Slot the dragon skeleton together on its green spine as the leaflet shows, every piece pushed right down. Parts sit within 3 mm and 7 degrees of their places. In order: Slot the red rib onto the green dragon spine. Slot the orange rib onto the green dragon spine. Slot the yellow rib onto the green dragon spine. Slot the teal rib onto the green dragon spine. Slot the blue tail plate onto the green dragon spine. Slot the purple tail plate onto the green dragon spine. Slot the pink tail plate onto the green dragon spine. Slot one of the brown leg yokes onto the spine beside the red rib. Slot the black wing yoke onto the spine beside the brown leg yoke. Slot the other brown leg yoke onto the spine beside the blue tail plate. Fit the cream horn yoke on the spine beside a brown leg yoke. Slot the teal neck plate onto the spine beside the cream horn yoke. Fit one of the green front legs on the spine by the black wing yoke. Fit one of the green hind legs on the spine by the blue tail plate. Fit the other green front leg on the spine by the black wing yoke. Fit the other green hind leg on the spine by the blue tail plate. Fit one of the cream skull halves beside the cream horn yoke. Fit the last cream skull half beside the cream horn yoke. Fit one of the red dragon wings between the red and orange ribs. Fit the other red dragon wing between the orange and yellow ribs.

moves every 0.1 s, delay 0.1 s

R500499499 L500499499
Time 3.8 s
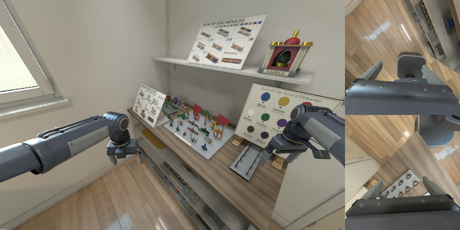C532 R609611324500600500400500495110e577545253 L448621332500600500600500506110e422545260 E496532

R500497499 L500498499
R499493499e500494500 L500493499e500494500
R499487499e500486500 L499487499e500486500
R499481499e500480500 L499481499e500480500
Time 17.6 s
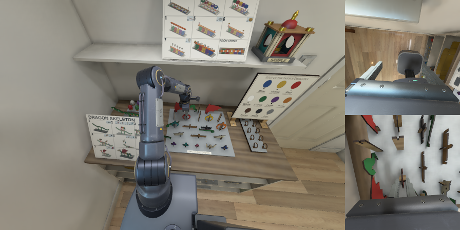C549 R528672394517598499492500400016e478566346 L385614192500600500508500600110e453537156 E414549

R501499499500500500484
hold
hold
R500499499
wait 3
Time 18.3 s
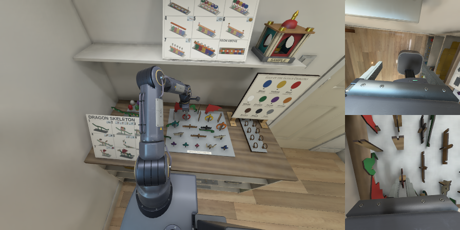C549 R528672394517598499492500400016e478566347 L385614192500600500508500600110e453537156 E414549

hold
hold
hold
R501487499
R501474499
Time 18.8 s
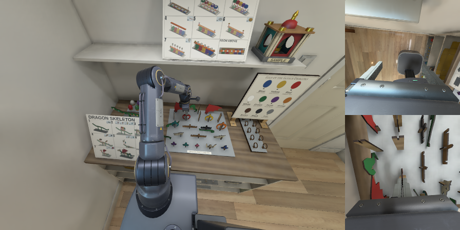C549 R528672394517598499492500400003e478566347 L385614192500600500508500600110e453537156 E414549

R500462499
R499458498500499500500
R492461495500494501500
R482469490501488502500
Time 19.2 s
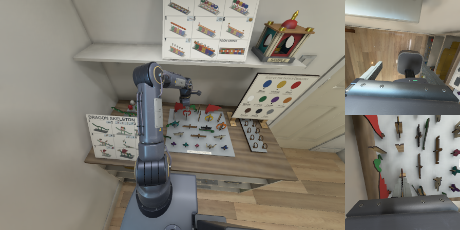C549 R527657394518598499492501400003e478558340 L385614192500600500508500600110e453537156 E414549

R471475483502484502500
R463481480503484502500
R456485482503483502500
R453488487502483501500
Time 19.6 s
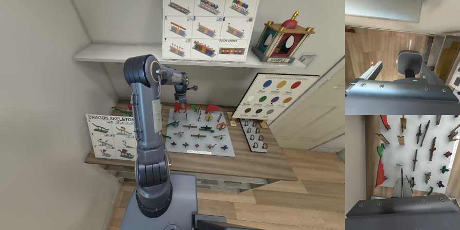C549 R515646388514599506513504401003e477546326 L385614192500600500508500600110e453537156 E414549

R451489492500483500500
R451489495500482500500
R453490497500483499500
R453490498500483499500
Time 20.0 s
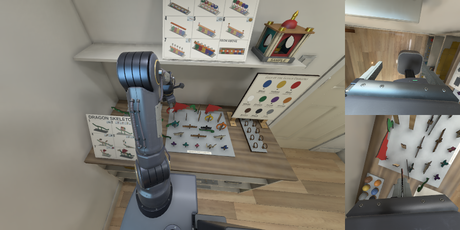C549 R494641384512599511539505408003e479539314 L385614192500600500508500600110e453537156 E414549

R452490500500483498500
R452490501500483498500
R453491501499483498500
R452492501499482498500
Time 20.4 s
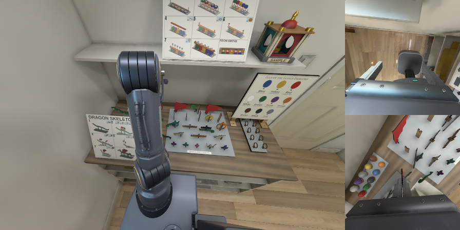C549 R474637385512598514561504421003e480538311 L385614192500600500508500600110e453537156 E414549

R453493502499483498500
R454494502499483499500
R454496503500483499500
R456499503500483499500
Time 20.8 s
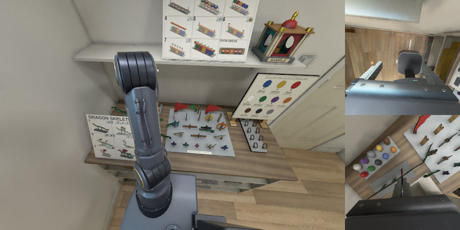C549 R452634386511598515580500440003e476540314 L385614192500600500508500600110e453537156 E414549

R456503504499482499500
R458506505499483500500
R461512505499484501500
R467517505500485501500
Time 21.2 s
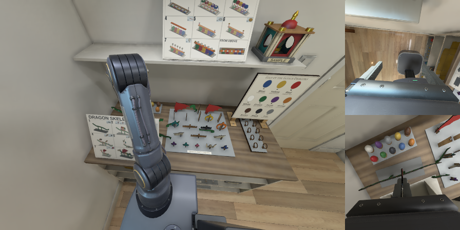C549 R433636388509598516593498463003e468544320 L386614192500600500508500600110e453537156 E414549

R476522505500488502500
R484525504500491502500
R494525502
R499524500500499501500
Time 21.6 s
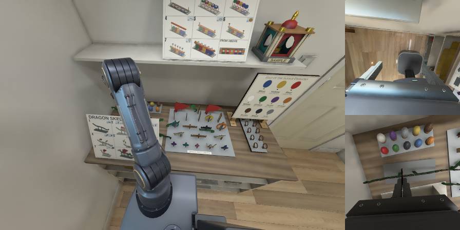C549 R421645390504598517598499481003e461549326 L386614192500600500508500600110e453537156 E414549

R502517499
R502510499
R501503499
hold
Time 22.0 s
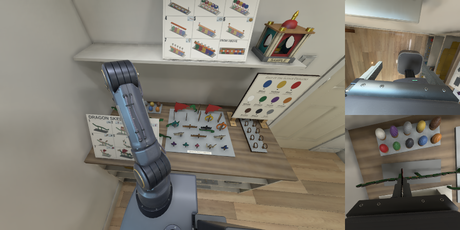C549 R421653391503599517598500482003e459552329 L386614192500600500508500600110e453537156 E414549

hold
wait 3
R501501497
R501503495
R501505495
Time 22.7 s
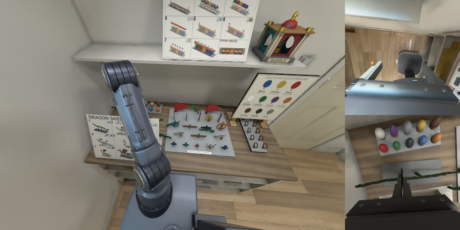C549 R421654390503599517598500482003e458552329 L386614192500600500508500600110e453537156 E414549

R501506498
R501507499
R501508499
R501507499
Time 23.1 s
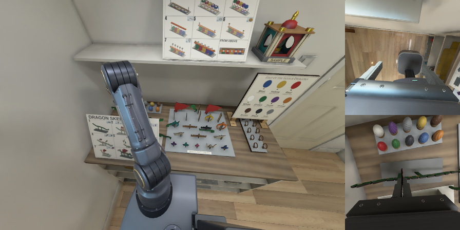C549 R421657389503599517598500482003e458552329 L386614192500600500508500600110e453537156 E414549

R501506499
R501506499
R501505499
hold
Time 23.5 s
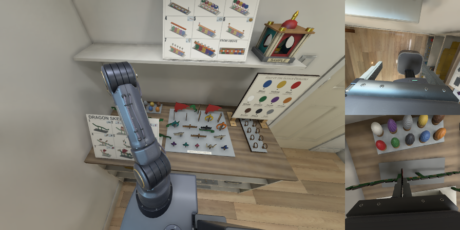C549 R421660389503599517598500482003e457554330 L386614192500600500508500600110e453537156 E414549

hold
hold
R501501499500501500510
hold
hold
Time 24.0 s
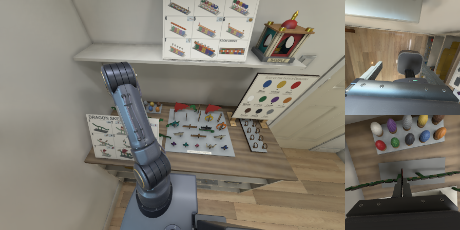C549 R421661389503598517598500481003e456554330 L386614192500600500508500600110e453537156 E414549

R500500500
hold
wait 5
R502499500
hold
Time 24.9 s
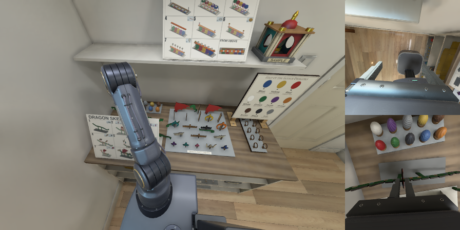C549 R421661389503598517598500481013e456554331 L386614192500600500508500600110e453537156 E414549

hold
hold
R501487499
R503475499
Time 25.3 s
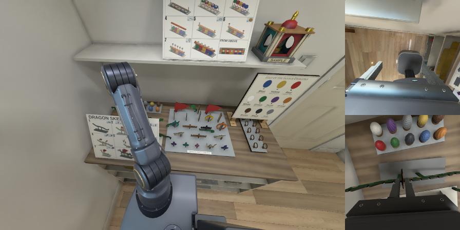C549 R421661390503598517598500481013e456554331 L386614192500600500508500600110e453537156 E414549

R511467499500504501500
R522466499500508500500
R535472497500511500500
R546481495500513501503
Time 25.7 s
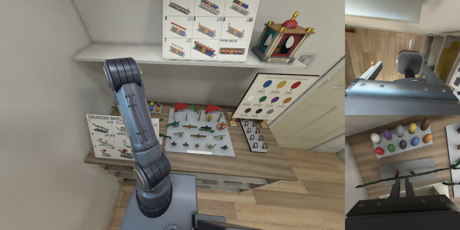C549 R428647389504598517596501473013e462548326 L386614192500600500508500600110e453537156 E414549

R552489493499514501500
R553495492498514500500
R552499492498513500500
R554501492498512500500
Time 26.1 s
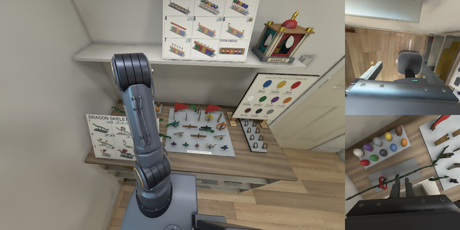C549 R446643387506599515590501456013e472542319 L386614192500600500508500600110e453537156 E414549

R553502492499512500500
R554503492499513500500
R554504492499513500500
R552505492499512500500
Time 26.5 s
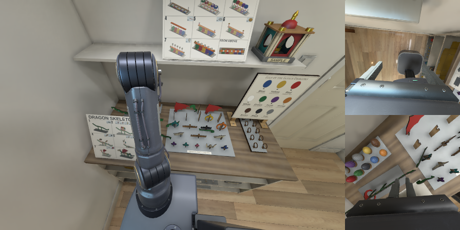C549 R472644383508599511578500438016e478540315 L385614192500600500508500600110e453537156 E414549

R554505492499513500500
R554505492499513500500
R552505492499512500500
R552505493499512499500
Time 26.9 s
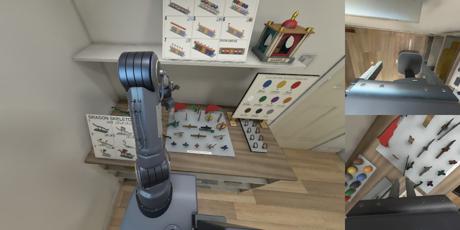C549 R493647380509599508566500425016e479540315 L385614192500600500508500600110e453537156 E414549

R554505493499513499500
R553506492500513499500
R554506492500513499500
R553506493500513499500
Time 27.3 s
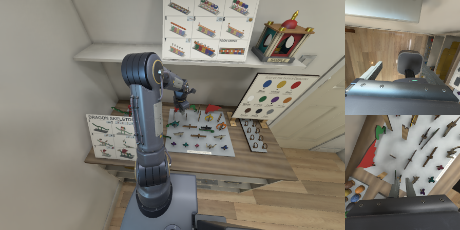C549 R518650376512599505549498413016e479543320 L385614192500600500508500600110e453537156 E414549

R553506493500513499500
R552506493500513498500
R553506493500513498500
R552507493500513499500
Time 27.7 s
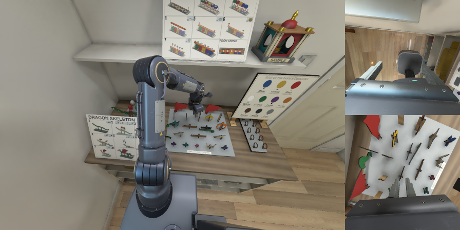C549 R542653374514599502530497405016e483549330 L385614192500600500508500600110e453537156 E414549

R552507494501512499500
R553507494501512498500
R551507494501512498500
R552508495501512499500
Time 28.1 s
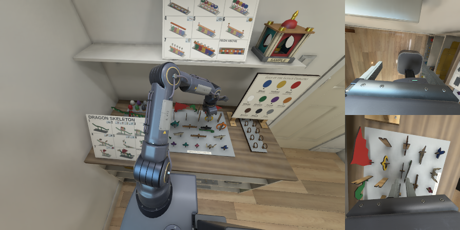C549 R564656371516599499512497401016e492559339 L385614192500600500508500600110e452537156 E414549

R550508496501511499500
R546508497501510499500
R537507499502508499500
R529506500502506499500
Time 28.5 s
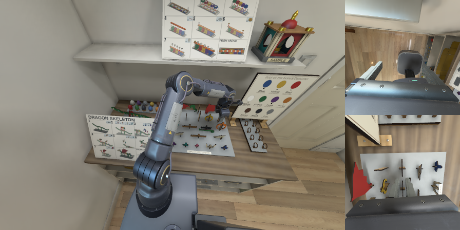C549 R585660370516599498496498400016e506570345 L385614192500600500508500600110e452537156 E414549

R516506500
R505506499500501500500
R500504499
hold
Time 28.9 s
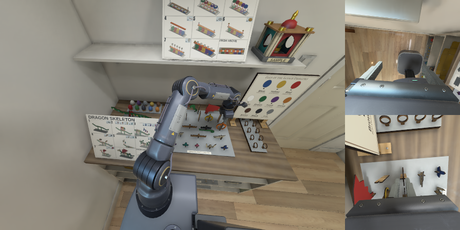C549 R591663370517599498492499400016e513576345 L385614192500600500508500600110e452537156 E414549

hold
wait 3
R499499498
hold
hold
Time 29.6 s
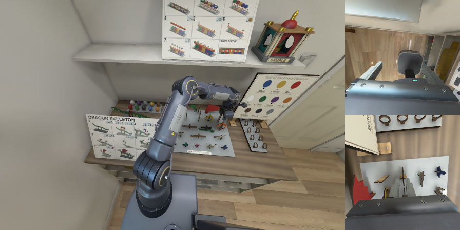C549 R590663370517599498492499400016e513576345 L385614192500600500508500600110e452537156 E414549

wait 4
R500510498501501499500
R499519498502501499500e499508505
R499516498
R500508499
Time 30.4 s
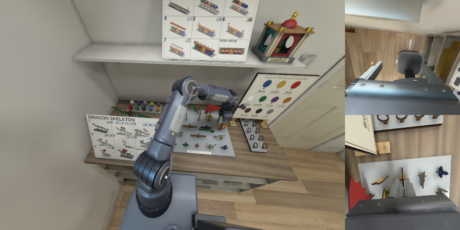C549 R590666369517598499491500400016e512578346 L385614192500600500508500600110e452537156 E414549

hold
hold
R500499499500500500484
hold
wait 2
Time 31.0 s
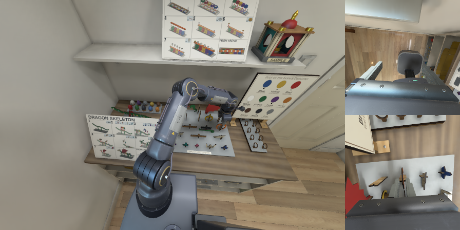C549 R590670369517598499491501400016e513579347 L385614192500600500508500600110e452537156 E414549

hold
hold
hold
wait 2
Re504494495
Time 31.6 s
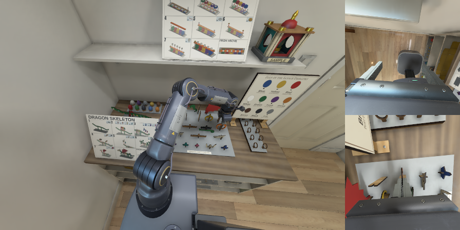C549 R590670369517598499491501400003e513579347 L385614192500600500508500600110e452537156 E414549

Re507491491
hold
hold
hold
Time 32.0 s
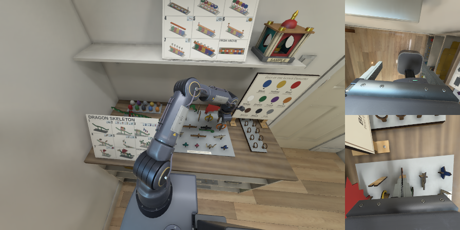C549 R590669369518598499491501400003e514577345 L385614192500600500508500600110e452537156 E414549

R500487499
R500473499
R499460499
R498455498
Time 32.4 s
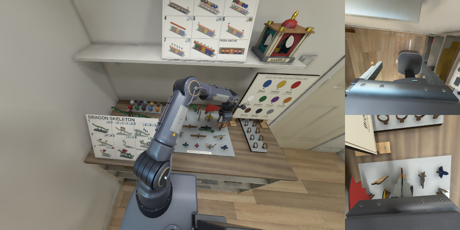C549 R590664369518598500491501400003e513574343 L385614192500600500508500600110e452537156 E414549

R489455500500498500500
R477461502500495501500
R465469504499492501500
R456476504499489501500
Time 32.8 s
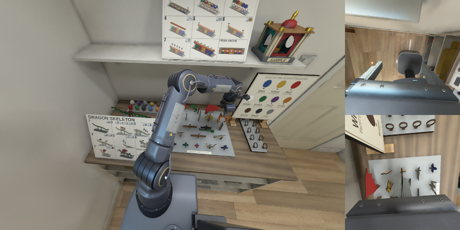C549 R585646370517598500494501400003e507564339 L385614192500600500508500600110e452537156 E414549

R452484504499488501500
R450487504499487502500
R448489505499486502500 L500500499
R448491505500486501500
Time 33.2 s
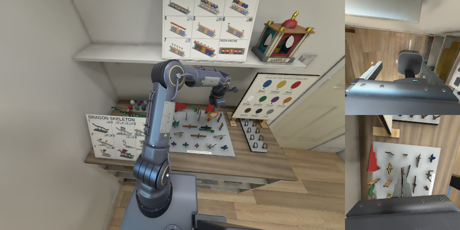C549 R565638372516599502512500401003e494552332 L385614192500600500508500600110e452537156 E414549

R448493505500486501500
R448493505500486502500
R449494505499486502500
R450495505500487501500
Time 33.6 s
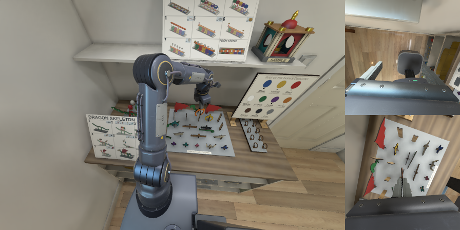C549 R542634375513599505533500406003e485543321 L385614192500600500508500600110e453537156 E414549

R449495506500486501500
R449495505500486501500
R449496505500486501500
R447496506500486501500
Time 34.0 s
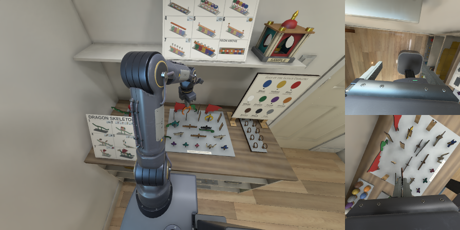C549 R523633377512599507550500413003e482538311 L385614192500600500508500600110e453537156 E414549

R449496506501487501500
R449496505501486501500
R450496505501486501500
R448496505500486501500
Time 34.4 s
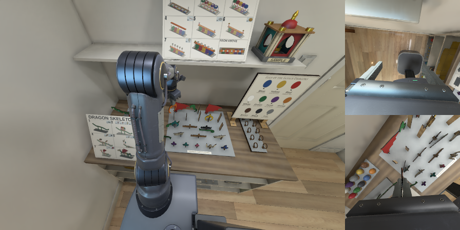C549 R497631381509599510569501427003e483536306 L385614192500600500508500600110e453537156 E414549

R448497505501486501500
R449497506501486501500
R449498506501486500500
R449500505501486500500
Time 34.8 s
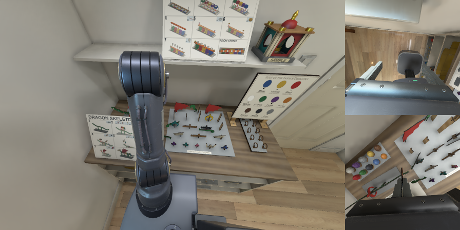C549 R474630383506599513583503444003e483537307 L385614192500600500508500600110e453537156 E414549

R448501505501486500500
R448503505501487500500
R450506505502487500500
R450509505502487500500
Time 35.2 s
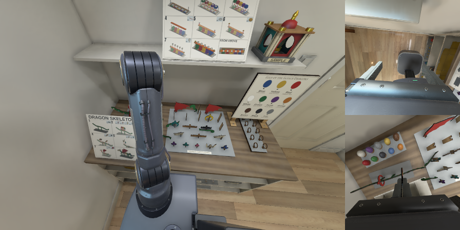C549 R452630386504599515592502462003e480539313 L385614192500600500508500600110e453537156 E414549

R453515504501489499500
R459521503501491498500e484515524
R471528501501493498500
R486532500
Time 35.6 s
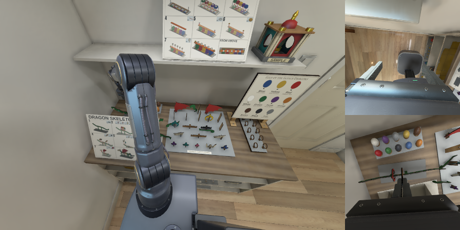C549 R431637388503599517598501478003e473545323 L385614192500600500508500600110e453537156 E414549

R496530499
R500526499
R501518499
R502511499
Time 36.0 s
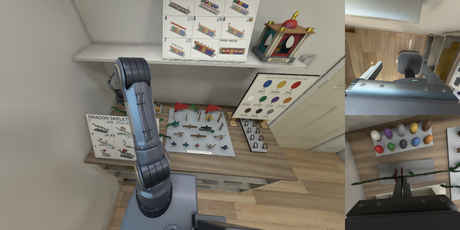C549 R427649388503598517598500481003e469549329 L386614192500600500508500600110e453537156 E414549

R502504500
hold
hold
hold
